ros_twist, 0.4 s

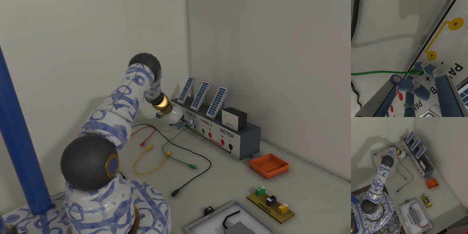R 584 452 45, 61 -1 -79, 79 -3 61, 33, tips 0 28 101, 18 10 147, -20 13 147. Base. Camera -7 -477 579, 46 80 -40, 85 -52 -7

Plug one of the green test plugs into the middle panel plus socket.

twist: {linear: {x: -0.005, y: -0.002, z: -0.001}, angular: {x: 0.00, y: 0.00, z: 0.00}}
gripper: {position: 0.030}
thumb: {thumb_x: 0.000, thumb_y: 0.002, thumb_z: 0.002}
index: {index_x: -0.003, index_y: 0.000, index_z: -0.002}
middle: {middle_x: 0.007, middle_y: -0.004, middle_z: -0.002}
cmd_vel: {linear: {x: 0.000, y: 0.000}, angular: {z: 0.000}}
